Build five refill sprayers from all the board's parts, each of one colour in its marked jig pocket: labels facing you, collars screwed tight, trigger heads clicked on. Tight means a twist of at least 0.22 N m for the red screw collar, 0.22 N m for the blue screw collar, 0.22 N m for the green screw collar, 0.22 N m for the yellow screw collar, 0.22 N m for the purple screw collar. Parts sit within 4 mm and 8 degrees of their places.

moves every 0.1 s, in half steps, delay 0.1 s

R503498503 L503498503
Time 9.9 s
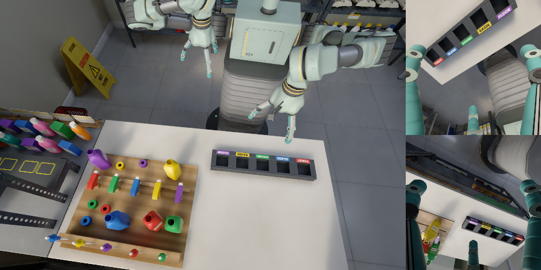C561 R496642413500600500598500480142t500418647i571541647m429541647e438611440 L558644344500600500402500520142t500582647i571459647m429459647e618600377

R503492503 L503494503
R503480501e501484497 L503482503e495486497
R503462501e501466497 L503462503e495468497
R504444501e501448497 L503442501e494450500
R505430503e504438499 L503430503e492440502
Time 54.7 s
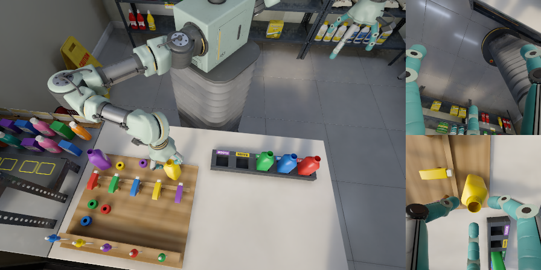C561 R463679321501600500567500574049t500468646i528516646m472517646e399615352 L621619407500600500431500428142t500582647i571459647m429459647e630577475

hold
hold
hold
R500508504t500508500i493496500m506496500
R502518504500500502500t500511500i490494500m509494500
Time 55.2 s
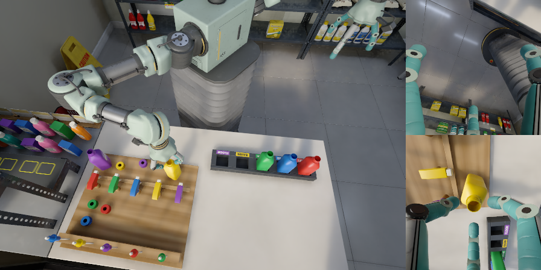C561 R463678321501600500567500574049t500468646i528516646m472517646e399615352 L621619407500600500431500428142t500582647i571459647m429459647e630577475

R502526504t500511500i490494500m509494500e504512490
R502526504t500511500i490494500m510494500
R502520504t500502499i497498499m502498499
R500514502t500505498i493496497m507496497
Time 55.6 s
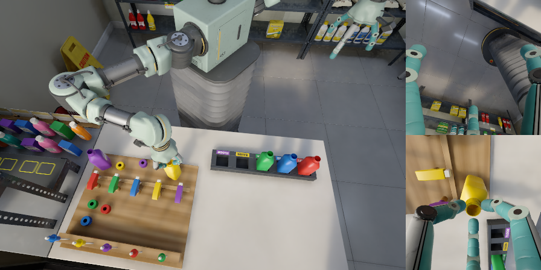C561 R463682321500600500567500574026t500480646i518511647m481511646e400616351 L621619407500600500431500428142t500582647i571459647m429459647e630577475

Rt500501499i498499499m502499499
R500502502t500505499i494496498m506497498
Rt500508498i489494496m510494496
Rt500509497i487493494m512493495
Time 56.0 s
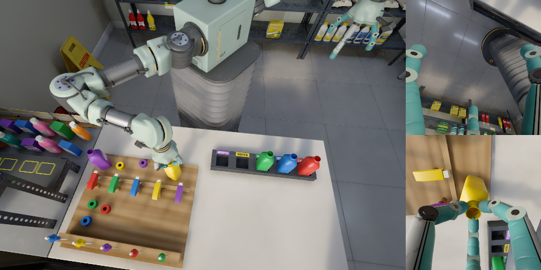C561 R463684321500600500567500574021t500482646i516509646m484510645e400617351 L621619407500600500431500428142t500582647i571459647m429459647e630577475

R500502502i488494494
hold
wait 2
R504468504
R516434506500498500500
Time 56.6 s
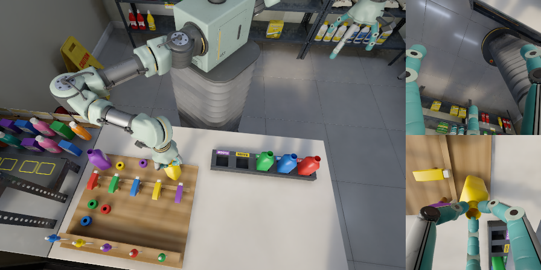C561 R463684321500600500567500574019t500483646i515508646m484509646e400617351 L621619407500600500431500428142t500582647i571459647m429459647e630577475

R558414511500492500500
R604416519500484500500
R646434524500478500500
R666452528500474500500
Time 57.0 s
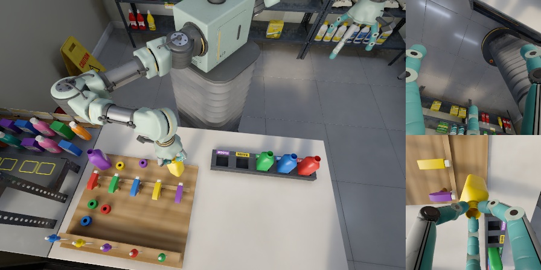C561 R473672323500600500564500577019t500483646i515508646m484509646e409618340 L621619407500600500431500428142t500582647i571459647m429459647e630577475

R676474528500474500500
R678490529500472500500
R678504530500472500500e693526401
R676514530500472500500e697520425
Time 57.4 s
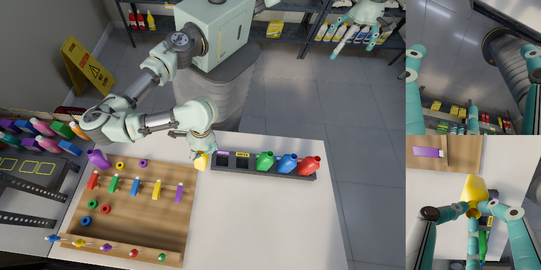C561 R498668326499600500553500585019t500483646i515508646m484509646e430623324 L621620407500600500431500428142t500582647i571459647m429459647e630577475

R670522530500474500500i489495495m512493494
R660526528498476498500
R634528524498480498500
R602526519500484498500
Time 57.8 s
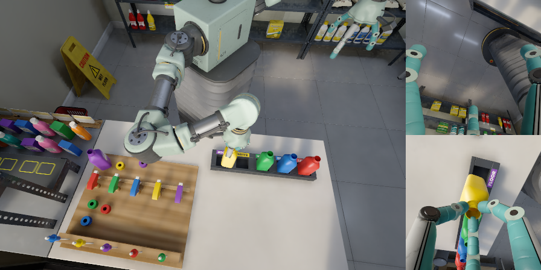C561 R529672331499600500538501592019t500483646i514508646m484509646e466627312 L621619407500600500431500428142t500582647i571459647m429459647e630576475

R562514513
hold
hold
hold
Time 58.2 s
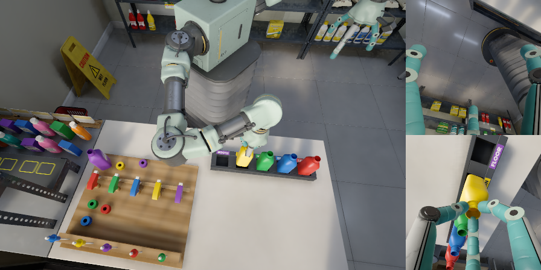C561 R540675333499600500533500594019t500483646i514508646m484509646e474628312 L622620407500600500431500428142t500582647i571459647m429459647e630576476

hold
hold
hold
hold
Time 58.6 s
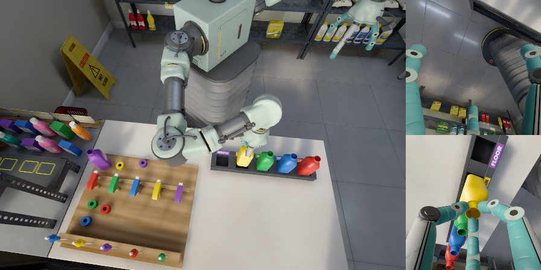C561 R540675333500600500533500594019t500483646i514508646m484509646e474628312 L621619407500600500431500428142t500582647i571459647m429459647e630576476

R498498500
hold
hold
hold
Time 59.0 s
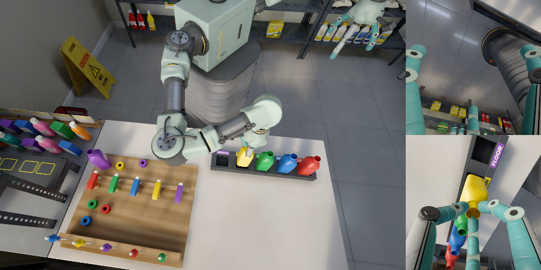C561 R540675332500600500533500594019t500483646i514508646m484509646e474628312 L621619407500600500431500428142t500582647i571459647m429459647e630576476

hold
R500516502498498498500
R500536502
R498552504498498498500
R498552502t500509496i489496495
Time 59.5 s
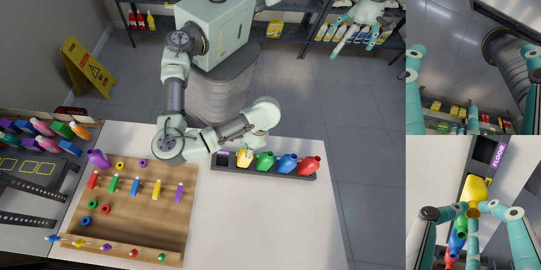C561 R540678332500600499532500595019t500483646i514508646m484509646e474630312 L621619407500600500431500428142t500582647i571459647m429459647e630576476

R498536502
R498518502
hold
hold
